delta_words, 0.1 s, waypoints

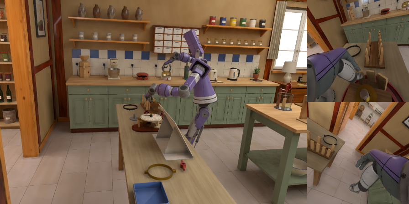R 180 406 2837, 0 100 0, -99 0 -10, 56, tips 15 11 125, 24 82 125, 6 82 125, -10 40 66. L 3 637 2230, 21 94 27, 70 5 -72, 0, tips 15 -38 125, 16 -58 125, 7 -45 63, -10 -44 55. Base. Camera 779, 1 27 96, 100 -5 0

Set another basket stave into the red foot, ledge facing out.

R left 1 tipaway 0 open 1t500500499i500500501m500500501r500500499 Lt500502500i499498500m500501501r500500500 B500500500
